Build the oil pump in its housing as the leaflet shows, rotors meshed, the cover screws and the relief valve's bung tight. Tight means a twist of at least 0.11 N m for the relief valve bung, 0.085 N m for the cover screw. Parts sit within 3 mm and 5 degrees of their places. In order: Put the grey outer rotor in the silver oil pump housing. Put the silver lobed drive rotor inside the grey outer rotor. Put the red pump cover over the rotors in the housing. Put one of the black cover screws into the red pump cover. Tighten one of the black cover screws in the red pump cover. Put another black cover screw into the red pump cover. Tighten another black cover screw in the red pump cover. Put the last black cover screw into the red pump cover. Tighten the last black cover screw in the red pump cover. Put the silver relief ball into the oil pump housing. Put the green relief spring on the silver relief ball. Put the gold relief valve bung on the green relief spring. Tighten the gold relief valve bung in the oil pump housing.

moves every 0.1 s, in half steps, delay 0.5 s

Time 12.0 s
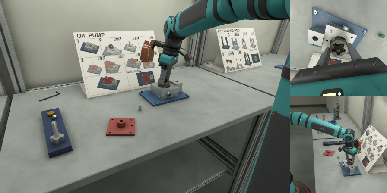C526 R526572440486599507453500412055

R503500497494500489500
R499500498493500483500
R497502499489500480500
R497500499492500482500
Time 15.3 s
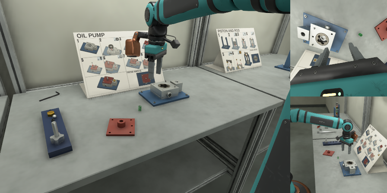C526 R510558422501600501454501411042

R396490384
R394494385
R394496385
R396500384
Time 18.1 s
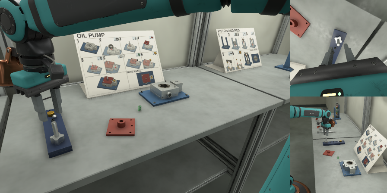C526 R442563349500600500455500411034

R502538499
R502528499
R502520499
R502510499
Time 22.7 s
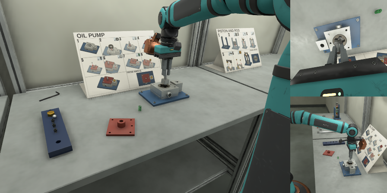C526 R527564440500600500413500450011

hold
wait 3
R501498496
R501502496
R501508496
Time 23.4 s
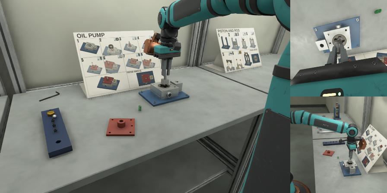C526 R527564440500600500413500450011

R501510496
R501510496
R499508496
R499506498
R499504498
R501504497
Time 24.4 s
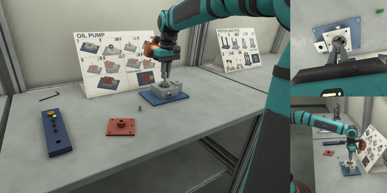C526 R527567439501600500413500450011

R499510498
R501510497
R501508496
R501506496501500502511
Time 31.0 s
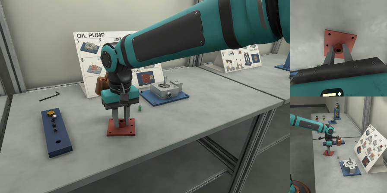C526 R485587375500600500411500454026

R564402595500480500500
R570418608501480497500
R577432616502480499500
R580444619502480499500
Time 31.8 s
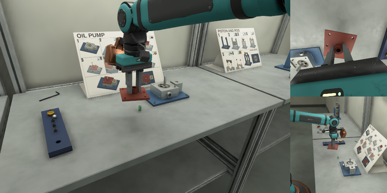C526 R497559395500600500421500439026

R580506619500482500500
R572522605500482500500
R551534574502486499500
R530534541
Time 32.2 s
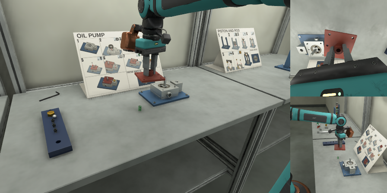C526 R511552416500600500429500430026

R511524513
hold
R500498500
hold
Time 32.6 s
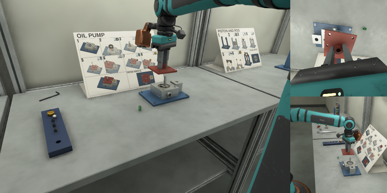C526 R525554436499600499437499423026

hold
hold
hold
R499494496
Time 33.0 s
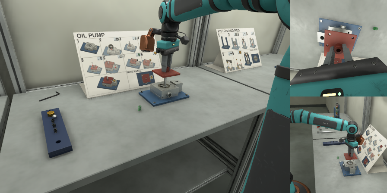C526 R527559440500600500438500421026

hold
hold
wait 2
R499498496
R499502496
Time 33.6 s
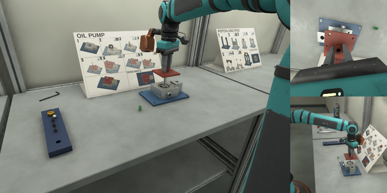C526 R527559440500600500438500421026

R501508496
R501508496
R501506496
R499504496
R499502498
R501502497
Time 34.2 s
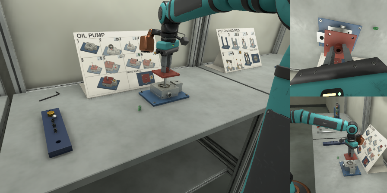C526 R527560440500600500438500421026

R501502497
R501502497
R499504498
R499506498
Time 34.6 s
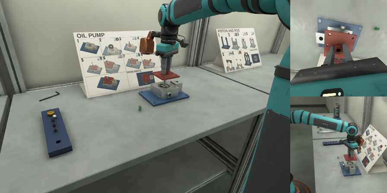C526 R527562439500600500438500421026

R499508498
R501508496
R501508496
R501508496
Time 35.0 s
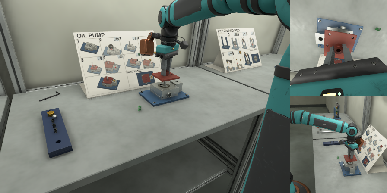C526 R527563440500600500438500421026

R499508498
R499508498
R499508498
R499508498
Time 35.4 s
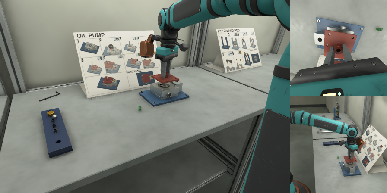C526 R527565439500600500438500421026

R499508498
R501508497
R501508496
R501508496
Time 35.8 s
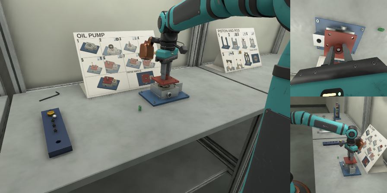C526 R527568440500600500438500421026

R499508498
R499508498
R499508498
R499508496498500501512
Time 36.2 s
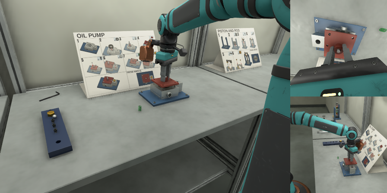C526 R527570440500600500438500421026

hold
hold
hold
R501498497
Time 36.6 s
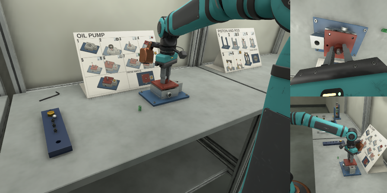C526 R527573440500600500438500421026

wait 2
R499484498
R499470498
R499454498502500499500
R499446496
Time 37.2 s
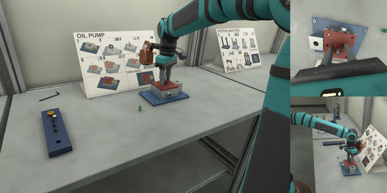C526 R527573439500600499438500421038

R490442489
R476440476500500500484
R446446450
R417452426
R396466405
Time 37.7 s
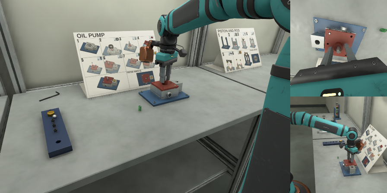C526 R527569440500600500438500421038

R385478398501498502500
R383488397
R382494395
R382500395
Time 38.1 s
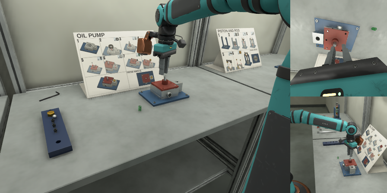C526 R521559435500600500438500421022

R382504395
R382508395
R382512395
R383516397
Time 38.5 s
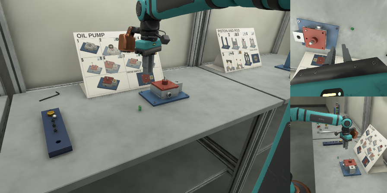C526 R501555418500600501439501421022

R383518397
R383524397
R383528397
R385536398498498501500
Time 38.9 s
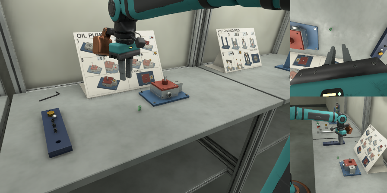C526 R481556400500600501439501421022

R389544401
R398558411
R412568423
R441564446
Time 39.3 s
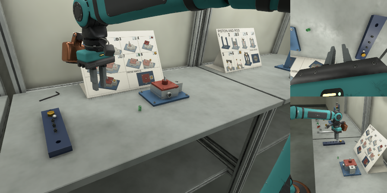C526 R460560383500600501439501421022

R467554469
R487532487
hold
hold
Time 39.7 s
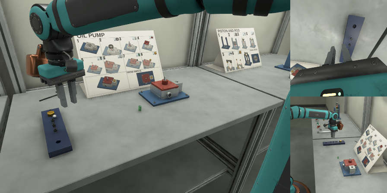C526 R441568367501600501440501420022

hold
hold
hold
R503498501
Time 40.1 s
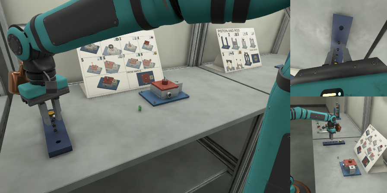C526 R435577361501600500440501420022

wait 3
R505508496
R508518493
R508528493
R505530496
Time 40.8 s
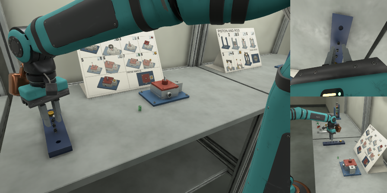C526 R435577361500600500440500420022

R502526499
R502518499
R502508499
hold
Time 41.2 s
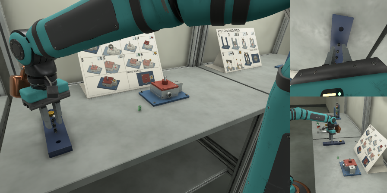C526 R435580361500600500440500420022

hold
R502498499500500500478
hold
hold
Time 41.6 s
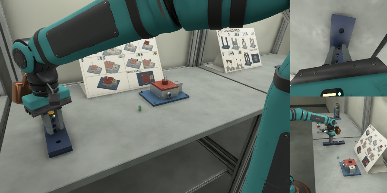C526 R436584360500600500440500420022

hold
hold
hold
R502484499
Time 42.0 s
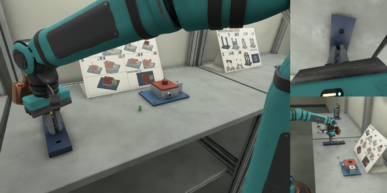C526 R436584360500600500440500420009

R504468501501498502500
R514444510501482502500
R530426520500464500500
R558418544500442500500
R585420563500428500500
R608430581500418500500
R617444589500416500500
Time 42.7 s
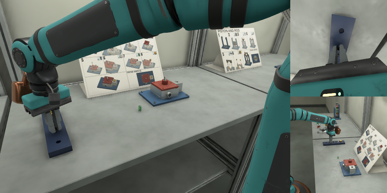C526 R436581361500600500440500420008

R622458593501414497500
R625466594501416497500
R627474596501414497500
R627480596501416497500
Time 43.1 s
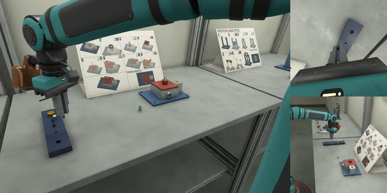C526 R446568368499600500472500404008

R627486596501414497500
R627490596502416499500
R628494598502414499500
R630498597501416497500
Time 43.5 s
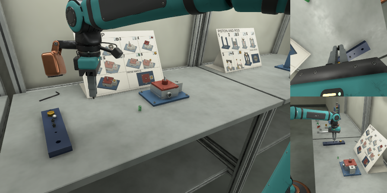C526 R467560384499600499523500403008

R628506598503416497500
R627514596503416497500
R619526590501418497500
R608536581501424497500
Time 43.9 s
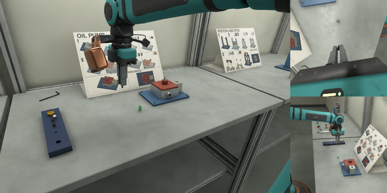C526 R489558401499600499568500427008

R578544559501442497500
R546542533501462497500
R521530512501480497500
hold
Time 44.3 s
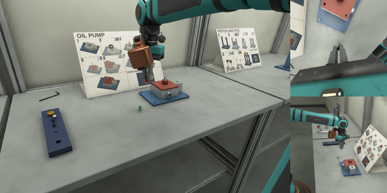C526 R511559418499600500596501470008

hold
hold
hold
R499498498
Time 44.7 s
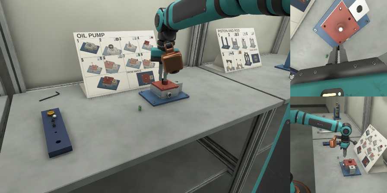C526 R524567427500600499600500504008

hold
R497498497
hold
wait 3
R501498497
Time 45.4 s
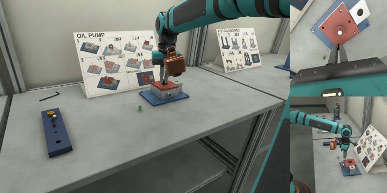C526 R524568428500600499600500506008

R501502497
R501508496
R501510496
R501510496
R501508497
R501506497
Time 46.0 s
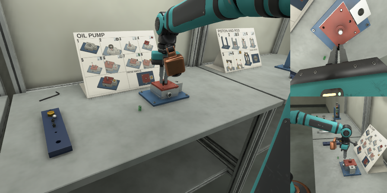C526 R524568427500600499600500506008

R499504498
R499504498
R499504498
R501506497
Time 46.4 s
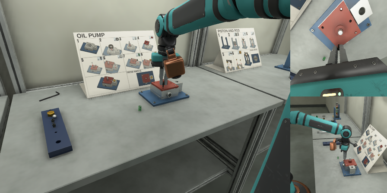C526 R524570427500600499600500506008

R501508497
R501508497
R499508498
hold
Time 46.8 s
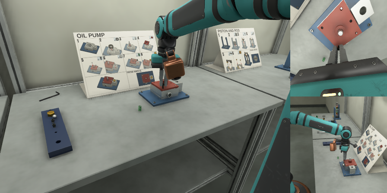C526 R524572427500600499600500506008

hold
hold
R499498498502546499500
R499498498502592499500
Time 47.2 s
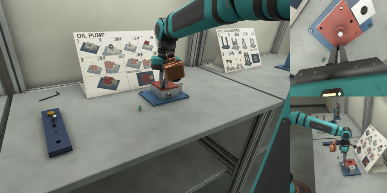C526 R524573427500600499600500506008

R499498498500628500500
R499498498501636502500
R499498498501638502500
R499498498503638501500
